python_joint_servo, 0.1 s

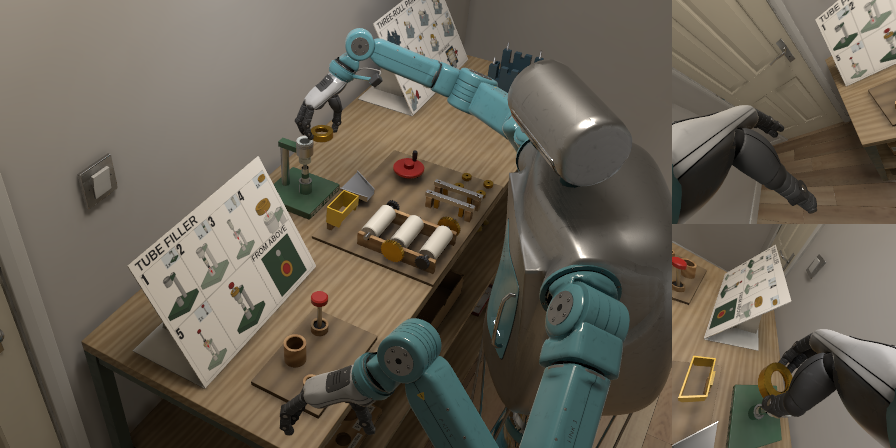R joints 61 68 -32 75 90 -79 -31, 524 -488 244, -1 1 -100, 87 49 0, 48, tips 15 13 124, 21 76 125, 4 75 125. L joints 35 63 2 127 64 -100 32, 431 369 284, 0 0 -100, -100 0 0, 96, tips 15 12 123, 21 -106 124, 4 -106 125. Torso joints 328. Base. Camera 379 1059 1248, 5 -77 -64, -100 -8 1
right.servo_j([1.065, 1.181, -0.553, 1.305, 1.572, -1.371, -0.539])
right.gripper.move(0.048)
right.move_thumb(0.015, 0.013, 0.124)
right.move_index(0.021, 0.076, 0.125)
right.move_middle(0.004, 0.075, 0.125)
left.servo_j([0.614, 1.092, 0.027, 2.214, 1.112, -1.751, 0.559])
left.gripper.move(0.096)
left.move_thumb(0.015, 0.012, 0.123)
left.move_index(0.021, -0.106, 0.124)
left.move_middle(0.004, -0.106, 0.125)
torso.move(0.328)
base.move(0.000, 0.000, 0.000)

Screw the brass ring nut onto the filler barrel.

right.servo_j([1.162, 1.079, -0.589, 1.088, 1.438, -1.345, -0.559])
right.gripper.move(0.033)
right.move_thumb(0.016, 0.032, 0.122)
right.move_index(0.020, 0.064, 0.123)
right.move_middle(0.004, 0.068, 0.124)
left.servo_j([0.612, 1.092, 0.029, 2.214, 1.113, -1.751, 0.559])
